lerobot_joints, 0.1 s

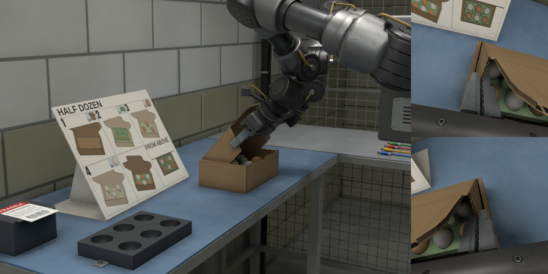R joints 106 9 -120 121 -71 -44 20, 562 -100 987, 71 6 -70, 6 -100 -3, 2. L joints 112 -3 -128 122 -75 -36 44, 544 100 989, 71 7 -70, 12 -99 3, 2. Torso joints 758. Base. Camera -229 1340 1308, 57 -80 -20, -82 -58 0
{"right_j1.pos": 105.6, "right_j2.pos": 9.2, "right_j3.pos": -120.3, "right_j4.pos": 120.7, "right_j5.pos": -71.0, "right_j6.pos": -44.3, "right_j7.pos": 19.8, "right_grip.pos": 2, "left_j1.pos": 111.7, "left_j2.pos": -2.7, "left_j3.pos": -127.9, "left_j4.pos": 121.8, "left_j5.pos": -74.7, "left_j6.pos": -36.5, "left_j7.pos": 44.1, "left_grip.pos": 2, "t1.pos": 757.7, "forward.pos": 0.0, "left.pos": 0.0, "turn_left.pos": 0.0}

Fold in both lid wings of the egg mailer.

{"right_j1.pos": 104.5, "right_j2.pos": 6.6, "right_j3.pos": -122.7, "right_j4.pos": 121.9, "right_j5.pos": -74.1, "right_j6.pos": -49.3, "right_j7.pos": 25.8, "right_grip.pos": 0, "left_j1.pos": 111.3, "left_j2.pos": -8.0, "left_j3.pos": -132.7, "left_j4.pos": 123.0, "left_j5.pos": -76.7, "left_j6.pos": -40.2, "left_j7.pos": 52.5, "left_grip.pos": 0, "t1.pos": 757.7, "forward.pos": 0.0, "left.pos": 0.0, "turn_left.pos": 0.0}
